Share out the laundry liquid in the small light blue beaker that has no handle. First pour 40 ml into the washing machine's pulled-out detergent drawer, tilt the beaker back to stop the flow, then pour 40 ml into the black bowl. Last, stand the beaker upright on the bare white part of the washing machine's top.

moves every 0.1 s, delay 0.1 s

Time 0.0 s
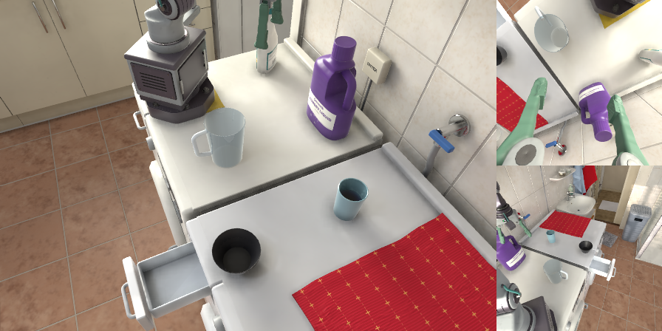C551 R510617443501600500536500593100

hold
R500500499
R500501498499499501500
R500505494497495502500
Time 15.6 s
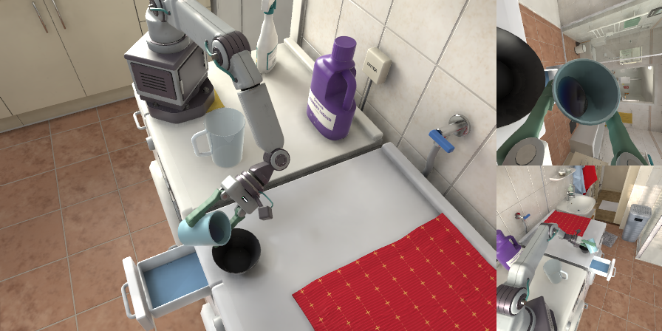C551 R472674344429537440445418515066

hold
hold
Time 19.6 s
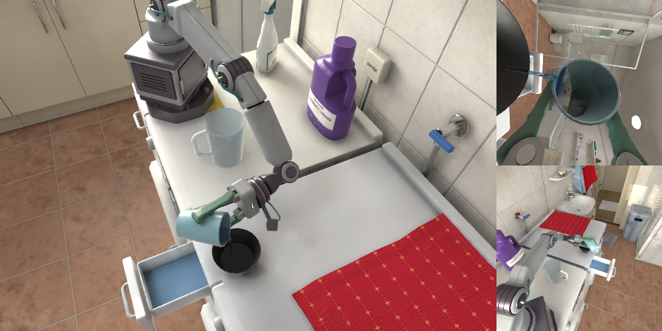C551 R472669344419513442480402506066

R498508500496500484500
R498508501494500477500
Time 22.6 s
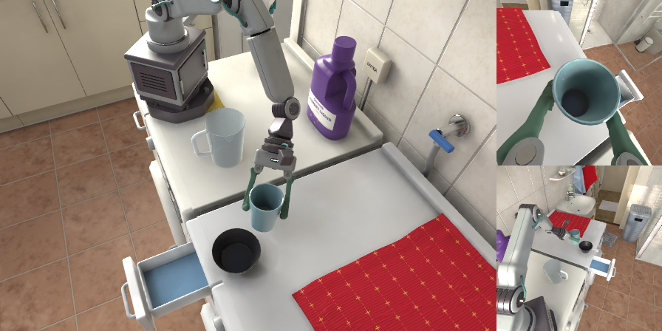C551 R512671356482564425403499523066

R525526510
R513533505
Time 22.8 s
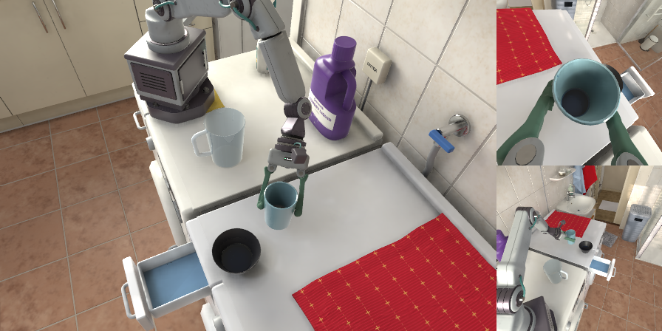C551 R516675358482564425403500523066

R504534502
R501530501
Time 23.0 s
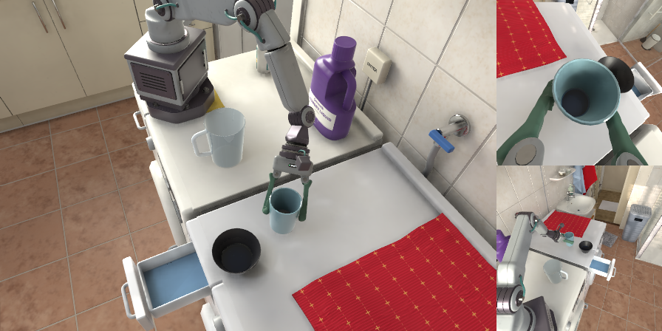C551 R517685358482564425403499523066

R500521500
R500512500
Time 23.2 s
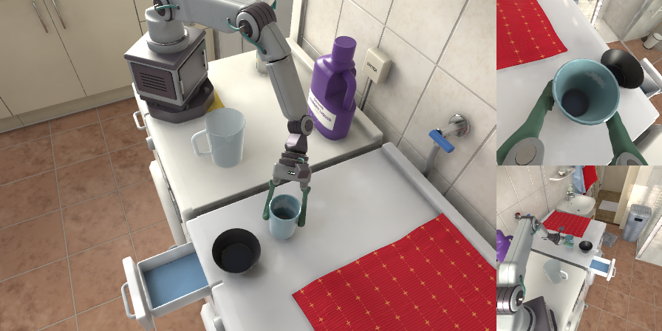C551 R517688358482564425403499522066

R499506500
R499504500
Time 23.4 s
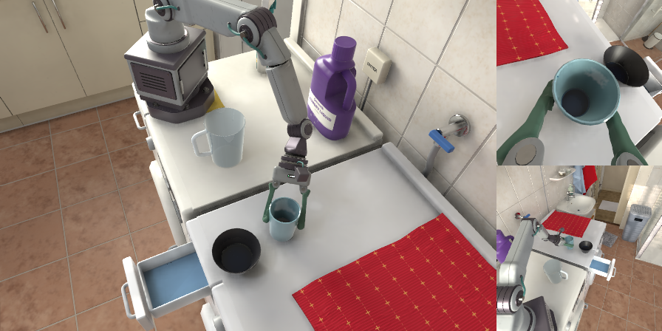C551 R517690358483564425403500522066

R500503500
R500502500
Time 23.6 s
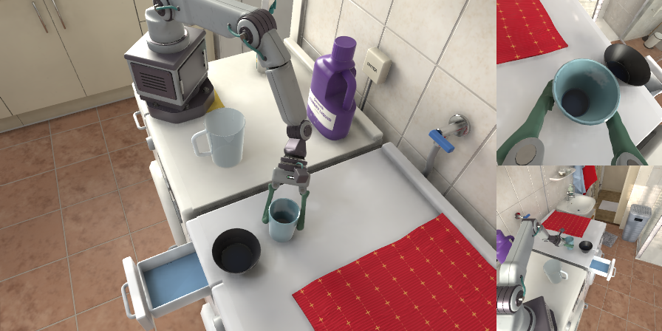C551 R517691358483564425403500522066

R500501500
R500501500
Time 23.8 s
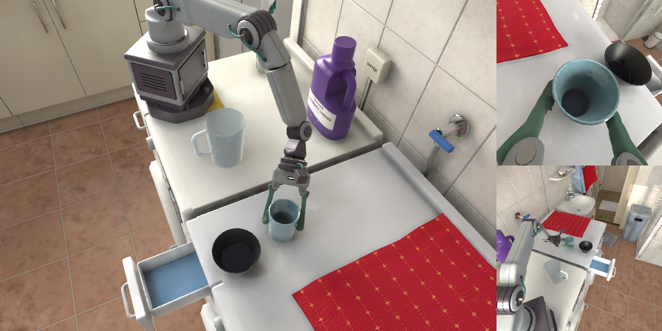C551 R517691358483564425403500522066

hold
hold
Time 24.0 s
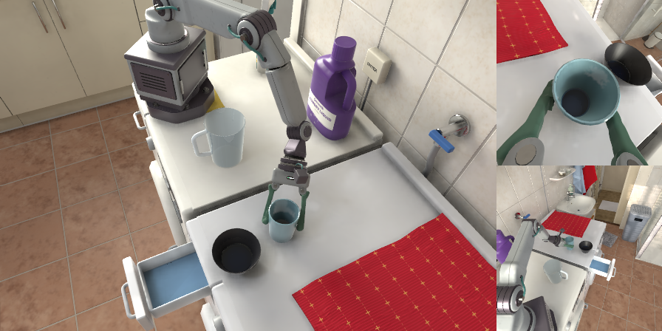C551 R517691358483564425403500522066

hold
R500501500500500500534
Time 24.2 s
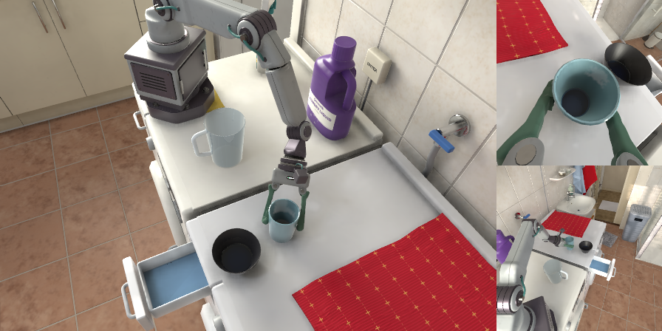C551 R517691358483564425403500522066

hold
hold
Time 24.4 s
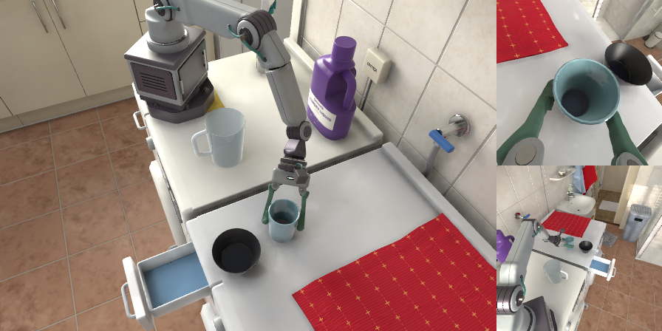C551 R517691358483564425403500522081

hold
hold
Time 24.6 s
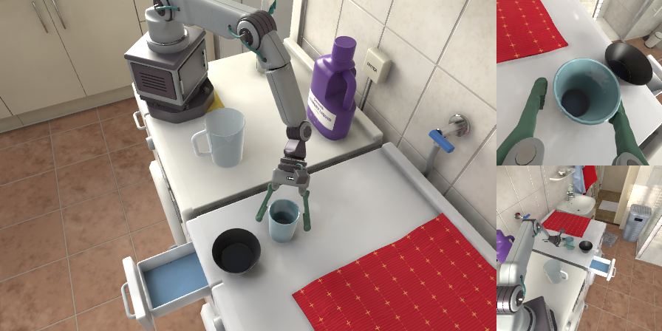C551 R517691358483564425403500522100

R501498502
R501495505
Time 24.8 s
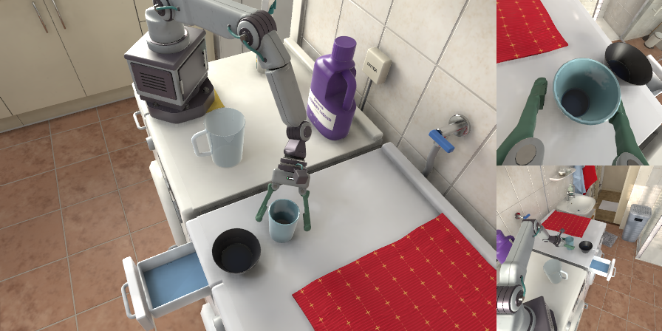C551 R517691359483564425403500522100

R503486515
R506473526
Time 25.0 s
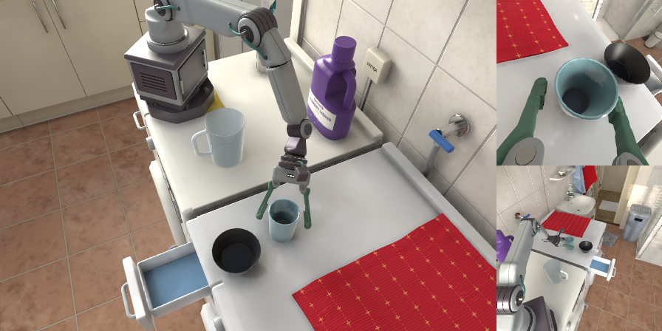C551 R518688361483564425403500522100

R508461533
R507453535
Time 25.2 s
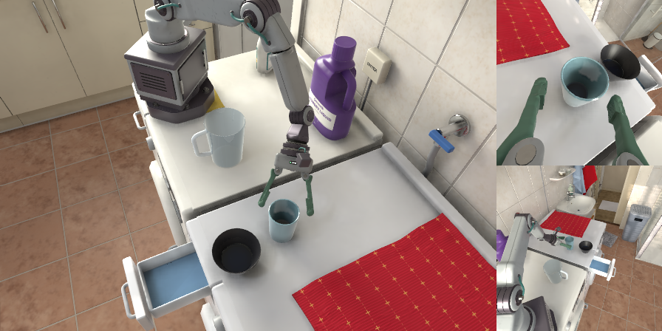C551 R520678370483564425402500522100

R505459529
R503474518
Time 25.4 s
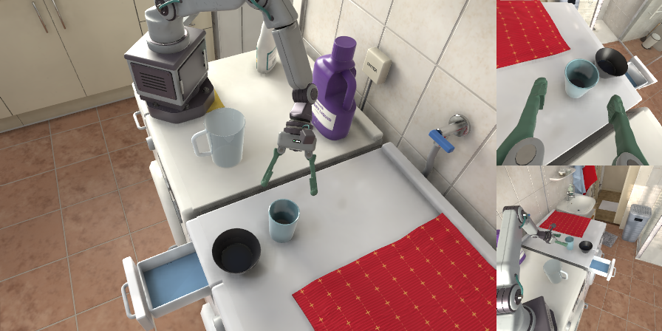C551 R521671375483564425402500522100

R502488508
hold
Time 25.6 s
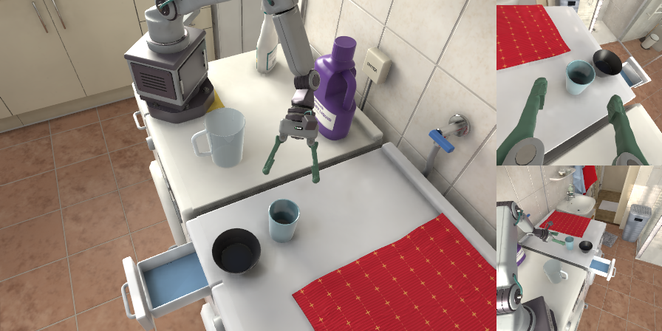C551 R521668377483564425403500522100

R500499500
hold
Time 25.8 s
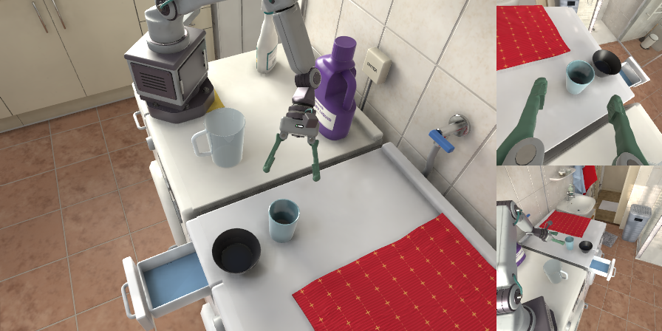C551 R521668377483564425403500522100

hold
hold
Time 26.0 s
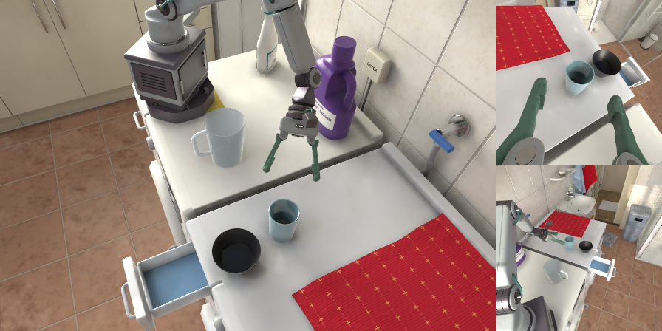C551 R521668377483564425403500522100

hold
hold
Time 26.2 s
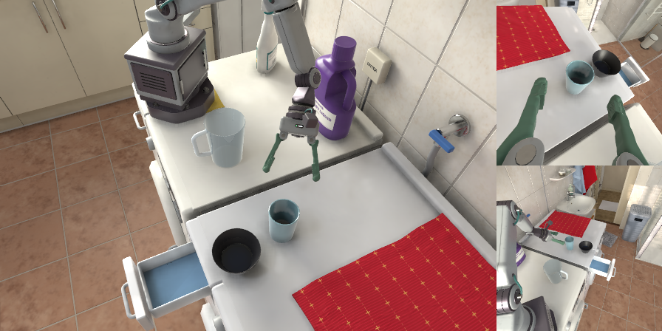C551 R521668377483564425403500522100

hold
hold
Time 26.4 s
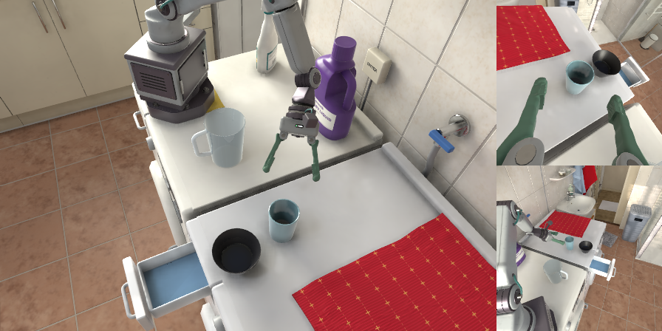C551 R521668377483564425403500522100

hold
hold
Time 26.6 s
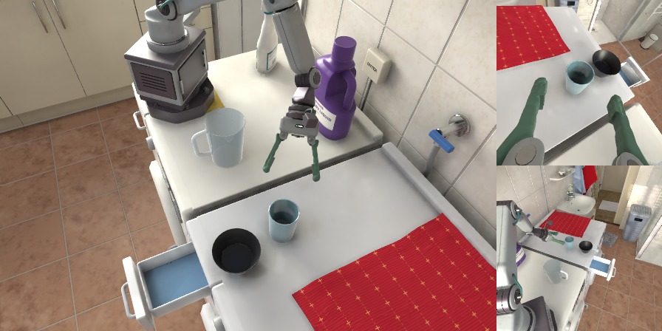C551 R521668377483564425403500522100

hold
hold
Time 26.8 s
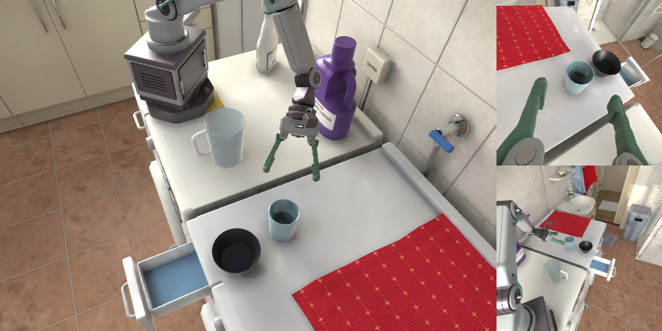C551 R521668377483564425403500522100

hold
hold
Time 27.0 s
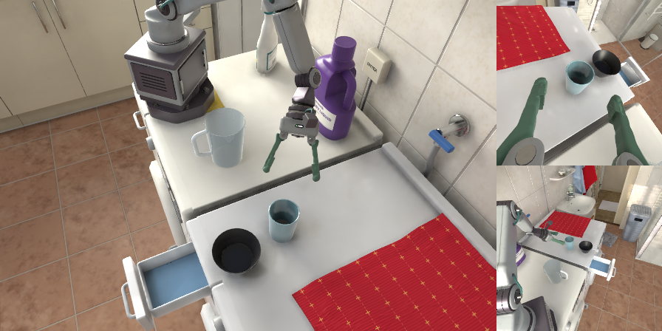C551 R521668377483564425403500522100

hold
hold
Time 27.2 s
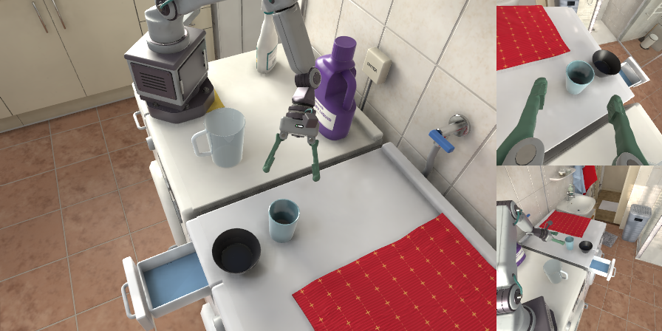C551 R521668377483564425403500522100

done
